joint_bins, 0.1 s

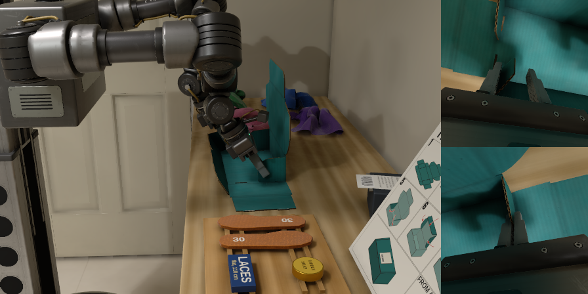R joints 95 7 -119 104 -65 -35 6, 571 -78 34, 56 0 -83, 0 -100 0, 2. L joints 104 5 -125 123 -67 -30 27, 487 112 54, 47 2 -88, 4 -100 -1, 44. Torso joints 692. Base. Camera 423 -1281 538, 3 94 -34, 100 -3 -1

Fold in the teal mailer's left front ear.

128 128 128 128 128 128 128 0 129 136 124 125 136 129 115 102 128 128 128 128
